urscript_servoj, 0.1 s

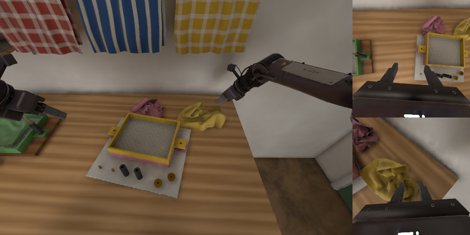R joints 98 34 -119 59 -38 27 -98, 718 -217 101, 37 40 -84, 74 -68 0, 37. L joints 134 88 -110 114 -85 9 -74, 466 384 254, 42 -17 -89, -23 -97 8, 69. Torso joints 685. Base. Head 0 47. Camera 136 1 595, 68 0 -73, 0 -100 0
servoj([1.7144, 0.6000, -2.0699, 1.0320, -0.6641, 0.4647, -1.7135]) # right
rq_move(170) # right
servoj([2.3419, 1.5417, -1.9189, 1.9838, -1.4761, 0.1552, -1.2978]) # left
rq_move(96) # left
set_torso([0.685])
set_base([0.000, 0.000, 0.0000])
set_head([-0.0007, 0.8198])

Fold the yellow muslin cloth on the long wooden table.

servoj([1.6509, 0.5018, -2.1180, 0.8320, -0.6166, 0.6165, -1.8175]) # right
servoj([2.3423, 1.5430, -1.9186, 1.9842, -1.4767, 0.1557, -1.2985]) # left
set_base([0.000, 0.000, 0.0001])
